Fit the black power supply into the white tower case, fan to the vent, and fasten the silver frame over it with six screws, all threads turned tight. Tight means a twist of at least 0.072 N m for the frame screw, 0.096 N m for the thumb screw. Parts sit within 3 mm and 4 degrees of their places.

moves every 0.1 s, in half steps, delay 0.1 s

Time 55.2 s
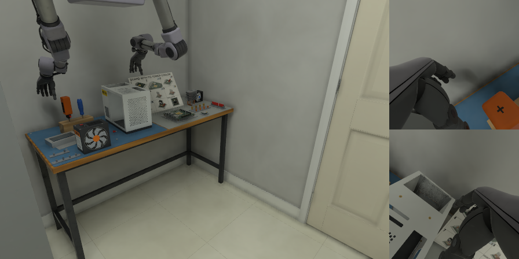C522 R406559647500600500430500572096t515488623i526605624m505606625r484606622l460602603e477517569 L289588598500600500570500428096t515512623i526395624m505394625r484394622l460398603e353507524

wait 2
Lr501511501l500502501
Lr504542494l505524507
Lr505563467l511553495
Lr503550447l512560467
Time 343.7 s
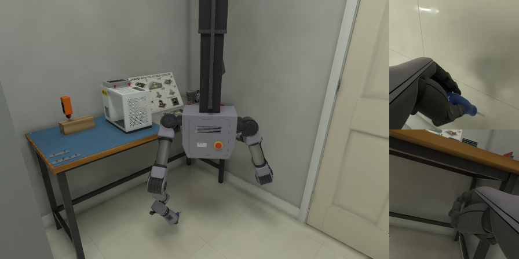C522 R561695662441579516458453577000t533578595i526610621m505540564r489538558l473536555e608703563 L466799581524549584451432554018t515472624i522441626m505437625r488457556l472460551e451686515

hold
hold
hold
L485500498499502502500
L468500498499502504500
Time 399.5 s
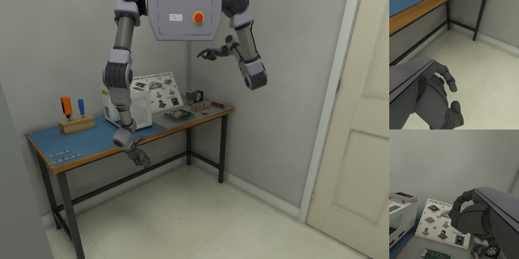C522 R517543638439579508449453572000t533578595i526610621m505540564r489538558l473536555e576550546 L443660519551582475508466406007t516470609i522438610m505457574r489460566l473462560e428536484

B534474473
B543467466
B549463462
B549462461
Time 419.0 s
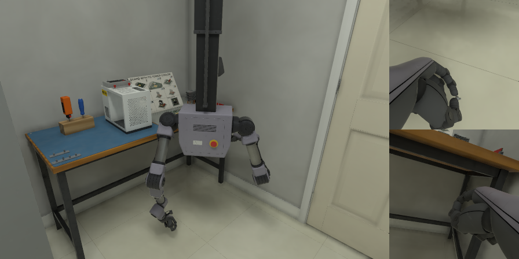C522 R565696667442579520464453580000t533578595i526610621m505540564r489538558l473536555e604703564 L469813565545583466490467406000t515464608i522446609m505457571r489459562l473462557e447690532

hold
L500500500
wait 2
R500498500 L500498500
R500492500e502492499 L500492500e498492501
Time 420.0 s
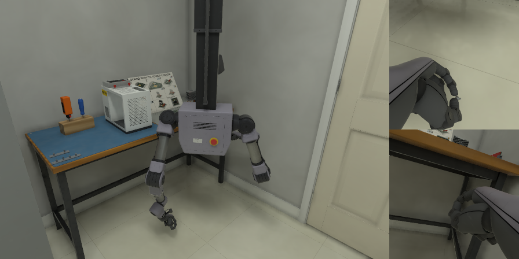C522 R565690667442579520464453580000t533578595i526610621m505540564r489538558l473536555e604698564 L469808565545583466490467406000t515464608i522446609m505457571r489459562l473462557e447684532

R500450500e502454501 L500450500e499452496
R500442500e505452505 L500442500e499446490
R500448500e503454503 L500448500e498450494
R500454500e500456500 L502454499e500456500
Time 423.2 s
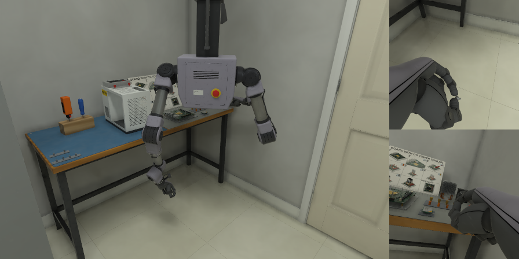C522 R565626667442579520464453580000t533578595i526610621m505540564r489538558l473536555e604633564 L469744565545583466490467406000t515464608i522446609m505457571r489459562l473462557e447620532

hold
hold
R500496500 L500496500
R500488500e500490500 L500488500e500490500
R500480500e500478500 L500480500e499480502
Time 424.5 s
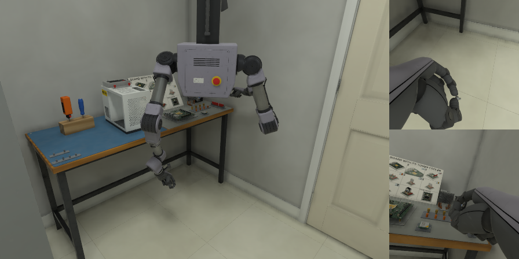C522 R565607667442579520464453581000t533578595i526610621m505540564r489538558l473536555e605616565 L469725565545583466490467406000t515464608i522446609m505457571r489459562l473462557e447602531

R500454500e500456500 L500454500e499454498
R500458500e500458500 L500458500e499458502
R500456500e500458500 L500456500e500458500
R500458500e500458500 L500458500e499458502
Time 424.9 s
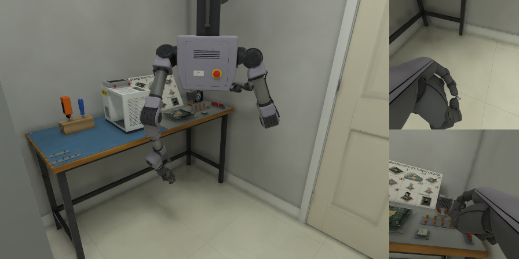C522 R565598667442579520464453581000t533578595i526610621m505540564r489538558l473536555e605607565 L469715565545583466490467406000t515464608i522446609m505457571r489459562l473462557e447592531

R500454500e500456500 L500456500e500456500
R500458500e500456500 L500458500e499458502
R500460500e498458499 L500458500e499458502
R500456500e500456500 L500456500e500456500
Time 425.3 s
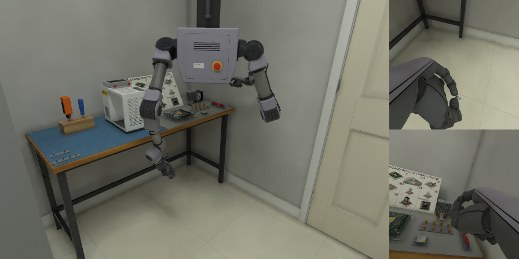C522 R565588667442579520464453581000t533578595i526610621m505540564r489538558l473536555e605598565 L469705565545583466490467406000t515464608i522446609m505457571r489459562l473462557e447583531

R500456500e500456500 L500456500e500456500
R500456500e500458500 L500458500e500458500
R500458500e498458499 L500458500e499458502
R500458500e500456500 L500456500e499456502
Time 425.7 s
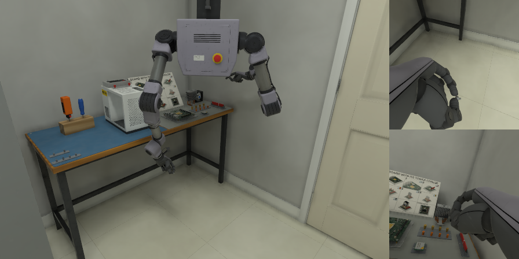C522 R565580667442579520464453580000t533578595i526610621m505540564r489538558l473536555e605589565 L469697565545583466490467406000t515464608i522446609m505457571r489459562l473462557e447574531

R500456500e500456500 L500454500e499454498
R500454500e500456500 L500454500e499454498
R500456500e500456500 L502458499e501456502
R500458500e499456498 L500460500e499458502
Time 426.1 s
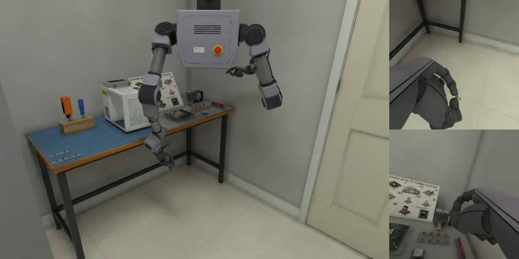C522 R565571667442579520464453580000t533578595i526610621m505540564r489538558l473536555e605580565 L469688565545583466490467406000t515464608i522446609m505457571r489459562l473462557e447565531

R500456500e500456500 L500456500e498456501
R500458500e500458500 L500456500e498456501
R500456500e500456500 L500454500e499456498
R500458500e500458500 L500458500e499458502
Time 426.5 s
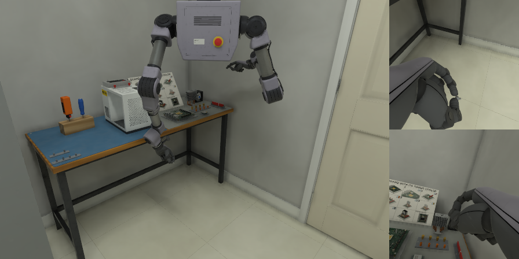C522 R565562667442579520464453581000t533578595i526610621m505540564r489538558l473536555e605571565 L469679565545583466490467406000t515464608i522446609m505457571r489459562l473462557e447556531

R500464500e497458497 L500466500e500462506
R500474500e495462495 L500474500e499470513
R500484500e495478497 L500484500e500482508
hold
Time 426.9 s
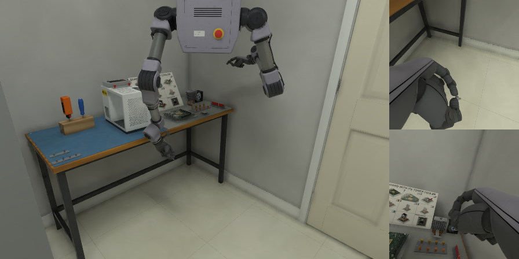C522 R565556667442579520464453580000t533578595i526610621m505540564r489538558l473536555e604563564 L469674565545583466490467406000t515464608i522446609m505457571r489459562l473462557e447550533

hold
hold
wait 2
B496502500
B486508500
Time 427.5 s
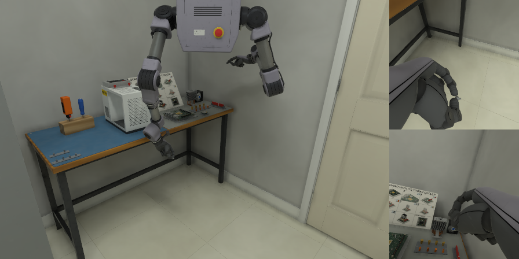C522 R565556667442579520464453580000t533578595i526610621m505540564r489538558l473536555e604563564 L469674565545583466490467406000t515464608i522446609m505457571r489459562l473462557e447550532

B472516500
B459523500
B453526500
B453525500
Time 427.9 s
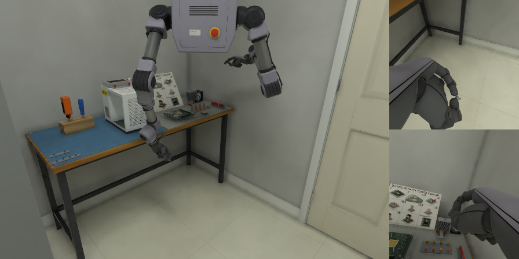C522 R556556656442579520464453580000t533578595i526610621m505540564r489538558l473536555e594563551 L460674554545583466490467406000t515464608i522446609m505457571r489459562l473462557e437550519

B459522500
B471516500
B487507500
hold
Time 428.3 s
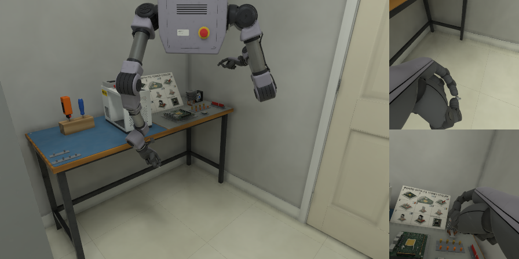C522 R546556640442579520464453581000t533578595i526610621m505540564r489538558l473536555e585563539 L449673538545583466490466406000t515464608i522446609m505457571r489459562l473462557e428550507

hold
hold
hold
hold
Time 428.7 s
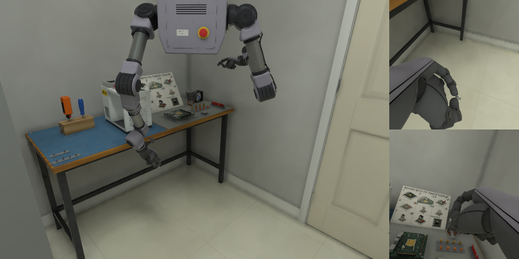C522 R547556642442579520464453580000t533578595i526610621m505540564r489538558l473536555e586563539 L450674540545583466490467406000t515464608i522446609m505457571r489459562l473462557e429550507

hold
hold
hold
L497492505499496496500
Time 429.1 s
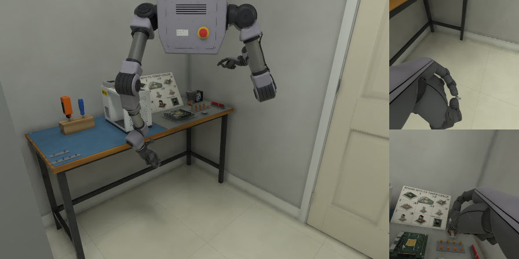C522 R547556642442579520464453581000t533578595i526610621m505540564r489538558l473536555e586563539 L450674540545583466490467406000t515464608i522446609m505457571r489459562l473462557e429550507

L494482510499490490500
L490468515498486484500
L486456516496486478500
L483438515492488471500
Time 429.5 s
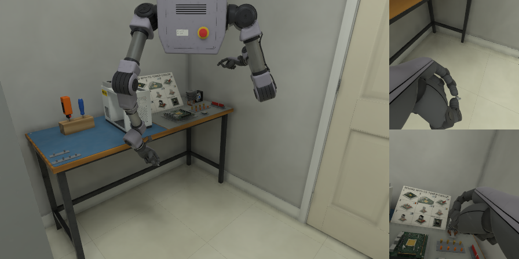C522 R547556642442579520464453580000t533578595i526610621m505540564r489538558l473536555e586563539 L449667543556577468494466406000t515464608i522446609m505457571r489459562l473462557e423547506

L478424512490492463500
L471412499490506461500
L461406487491518459500
L451410478492528463500
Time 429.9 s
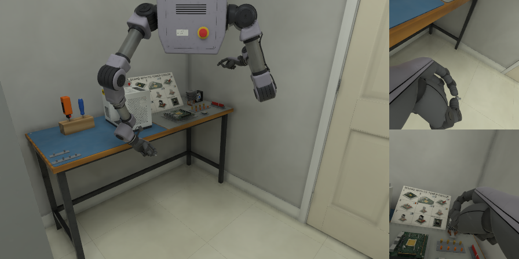C522 R547556642442579520464453580000t533578595i526610621m505540564r489538558l473536555e586563539 L445652543571561464486463408000t515464608i522446609m505457571r489459562l473462557e406539507

L439414475495534466500
L432424477499538473500
L424426479503540474500
L415430485506540478500
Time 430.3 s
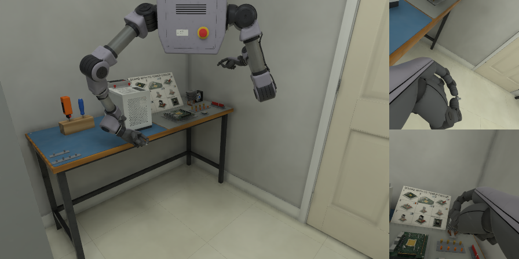C522 R547556642442579520464453580000t533578595i526610621m505540564r489538558l473536555e586563539 L433634537571545446457467416000t515464608i522446609m505457571r489459562l473462557e388531515

L412434495507538480500
L410438505509536481500
L410438513512534482500
L411440524514530484500
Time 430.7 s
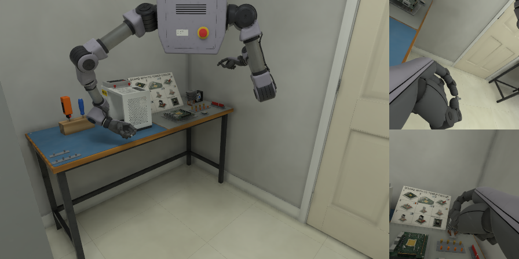C522 R547556642442579520464453580000t533578595i526610621m505540564r489538558l473536555e586563539 L415620536560540431432480429000t515464608i522446609m505457571r489459562l473462557e376523526

L414440533517528485500
L416442543519526485500
L421442552519526487500
L425442561521524486500
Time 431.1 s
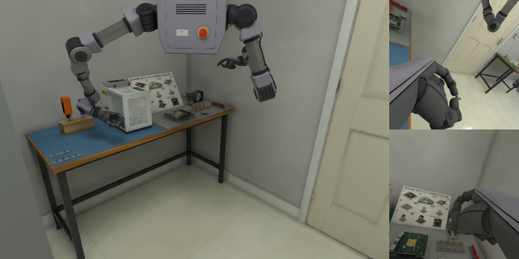C522 R547556642442579520464453580000t533578595i526610621m505540564r489538558l473536555e586563539 L395607544549544425417497444000t515464608i522446609m505457571r489459562l473462557e367515539

L429442567524520488500
L436444571526518489500
L444444577526518489500
L452444583528516490500
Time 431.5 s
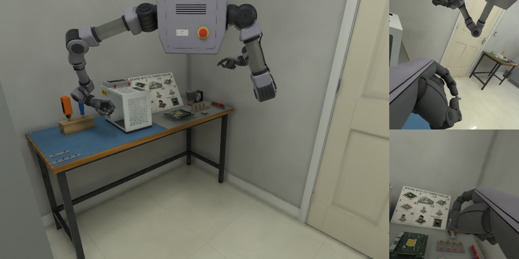C522 R547556642442579520464453580000t533578595i526610621m505540564r489538558l473536555e586563539 L383597557543553427411511455000t515464608i522446609m505457571r489459562l473462557e362507553

L459446586528514490500
L463446586531514492500
L468446591533512491500
L475448594535512493500
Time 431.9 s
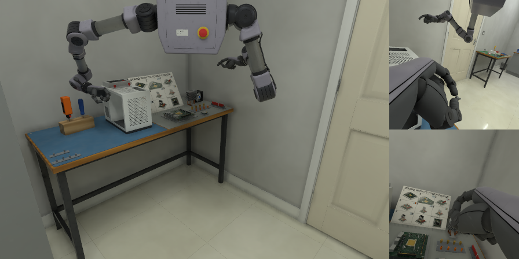C522 R547556642442579520464453580000t533578595i526610621m505540564r489538558l473536555e586563539 L373584577539567437408526471000t515464608i522446609m505457571r489459562l473462557e360498565

L482448594536510495500
L485450593538510496500
L488450594538508496500
L495452597540508496500
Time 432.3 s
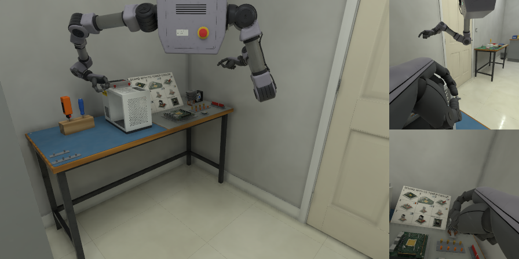C522 R547556642442579520464453580000t533578595i526610621m505540564r489538558l473536555e586563539 L370576595537579451407534484000t515464608i522446609m505457571r489459562l473462557e360489574

L497454596543506497500
L499458596545506498500
L501460597548504500500
L503464596550502501500
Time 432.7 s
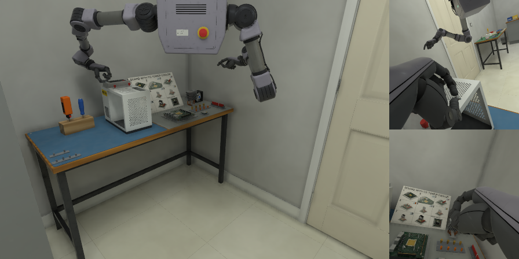C522 R547556642442579520464453580000t533578595i526610621m505540564r489538558l473536555e586563539 L369567616537590476407538500000t515464608i522446609m505457571r489459562l473462557e360485577

L503470598552500503500
L504478600553496505500
L508488599555494506500
L510498599553492506500
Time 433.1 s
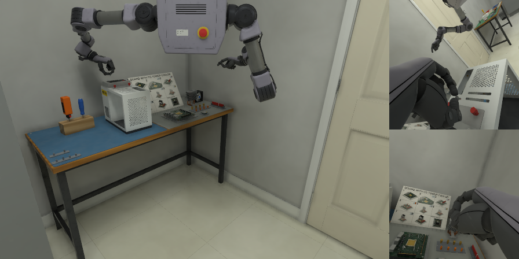C522 R547556642442579520464453580000t533578595i526610621m505540564r489538558l473536555e586563539 L369561638534594510406533512000t515464608i522446609m505457571r489459562l473462557e360485577

L513508602552492507500
L520516600547490506500
L527520594545490505500
L526520582536490505500
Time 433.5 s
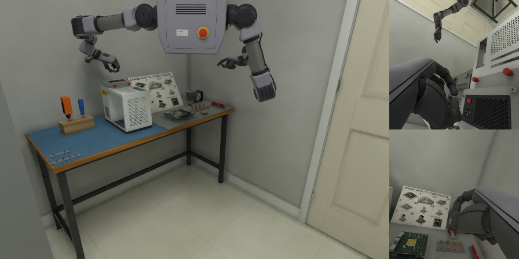C522 R547556642442579520464453580000t533578595i526610621m505540564r489538558l473536555e586563539 L372562659528586544404523517000t515464608i522446609m505457571r489459562l473462557e362500576

L524522568528492505500
L522524550519494503500
L517526535513496501500
L509526518506498500500
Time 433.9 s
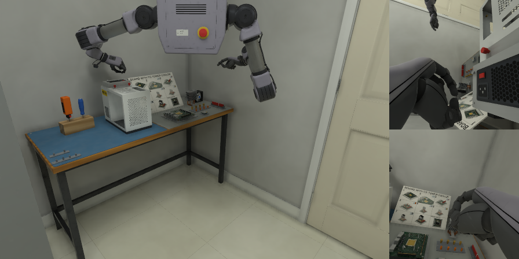C522 R547556642442579520464453580000t533578595i526610621m505540564r489538558l473536555e586563539 L377566673523577560403517516000t515464608i522446609m505457571r489459562l473462557e365511578

L503524505
L500522500
L500516500
L500510500
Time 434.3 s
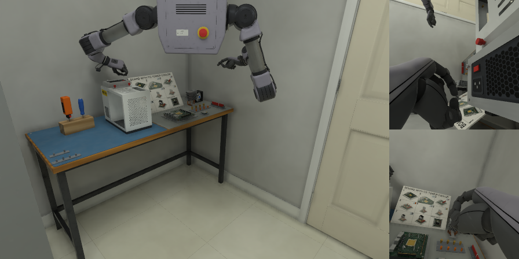C522 R547556642442579520464453580000t533578595i526610621m505540564r489538558l473536555e586563539 L377571674523576561403517516000t515464608i522446609m505457571r489459562l473462557e367516579

L500506500
hold
hold
hold
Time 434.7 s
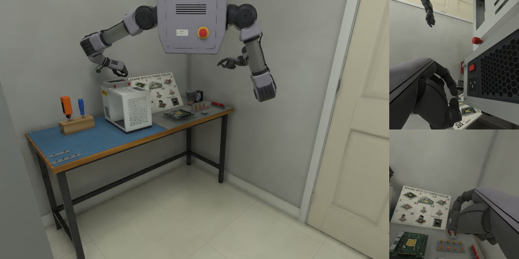C522 R547556642442579520464453580000t533578595i526610621m505540564r489538558l473536555e586563539 L377572675523576561403517516000t515464608i522446609m505457571r489459562l473462557e368516579

L498502499
L495506497501500502500t501499499
L497506497
L499506498
Li500501500r500500501
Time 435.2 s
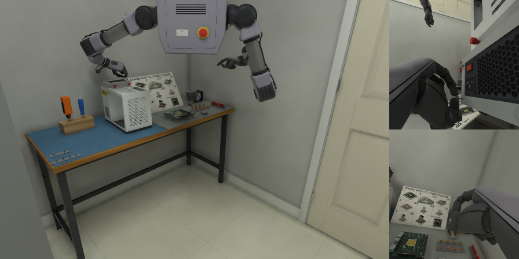C522 R547556642442579520464453580000t533578595i526610621m505540564r489538558l473536555e586563539 L377573674522576561403516516000t516464608i521446609m505457571r489459562l473462557e368516579

hold
hold
L498500501
L498502501
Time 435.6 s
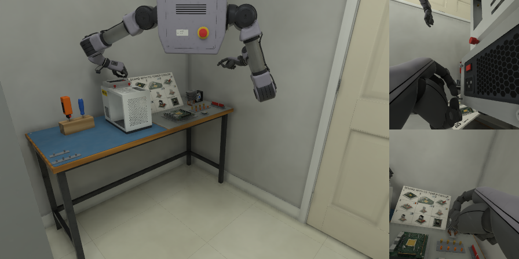C522 R547556642442579520464453580000t533578595i526610621m505540564r489538558l473536555e586563539 L377573674522576561403516516000t516464608i521446610m505457571r489459563l473462557e368517579

hold
L500504500
hold
L500504500
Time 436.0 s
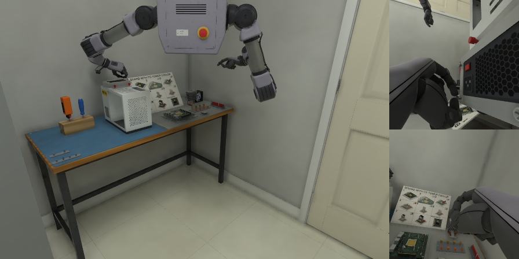C522 R547556642442579520464453580000t533578595i526610621m505540564r489538558l473536555e586563539 L377574674522576561403516516000t516464608i521446610m505457571r489459563l473462557e368517579

hold
L500502500
L500502500t500499500m500500501
Lr500501500
hold
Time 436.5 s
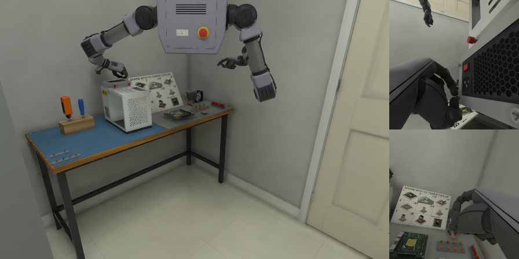C522 R547556642442579520464453580000t533578595i526610621m505540564r489538558l473536555e586563539 L377574674522576561403516516000t516463607i522445610m505457571r489459563l473462557e368518579

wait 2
Li500501500r500499500
Lt500501500i500499500
hold
Lt500502500i500498500
Lt500503500i500498500
Lt500507501i501495500
Li501493500m500500501r500501501l500500501
Lt500503501m500500502r500501502l500500502
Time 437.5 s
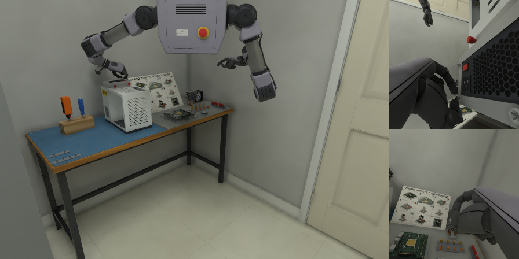C522 R547556642442579520464453580000t533578595i526610621m505540564r489538558l473536555e586563539 L377574674522576561403516516007t516470608i522439610m505457572r489460564l473462557e368518579

Lm500500502r500501502
Lr500500502
Lm500500501l500500501
L500496500
L500488500
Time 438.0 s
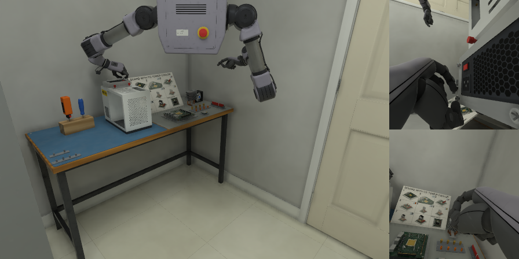C522 R547556642442579520464453580000t533578595i526610621m505540564r489538558l473536555e586563539 L377574674522576561403516516008t516469609i522437610m505457574r489460566l473462559e368518579

L500478500
L500472500
L500470500
L500472500
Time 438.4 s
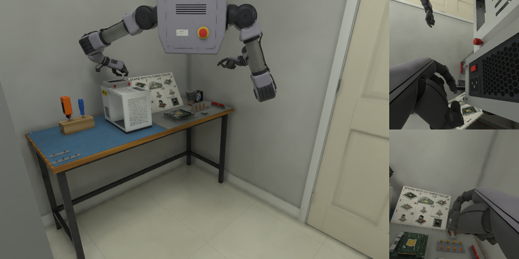C522 R547556642442579520464453580000t533578595i526610621m505540564r489538558l473536555e586563539 L377568674522576561402516516008t516469609i522437610m505457574r489460566l473462559e366513578

L500480500
hold
hold
hold
